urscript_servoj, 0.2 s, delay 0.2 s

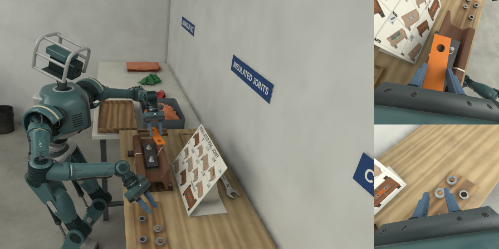R joints 81 60 -91 96 -137 56 65, 617 -358 116, 71 -16 -69, -22 -98 -1, 36. L joints 73 47 -61 112 -98 75 5, 489 109 203, 32 -48 -82, -82 -57 1, 45. Torso joints 395. Base. Camera 890 -1324 1018, -15 88 -45, 97 21 9
servoj([1.4175, 1.0468, -1.5881, 1.6794, -2.3870, 0.9696, 1.1430]) # right
rq_move(172) # right
servoj([1.2760, 0.8254, -1.0594, 1.9482, -1.7018, 1.3034, 0.0885]) # left
rq_move(151) # left
set_torso([0.395])
set_base([0.000, 0.000, 0.0000])

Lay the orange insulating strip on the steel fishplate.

servoj([1.4175, 1.0474, -1.5881, 1.6804, -2.3874, 0.9697, 1.1434]) # right
servoj([1.2220, 0.6936, -1.1242, 1.9113, -1.7527, 1.2495, 0.0029]) # left
rq_move(179) # left
set_base([0.000, 0.000, -0.0002])
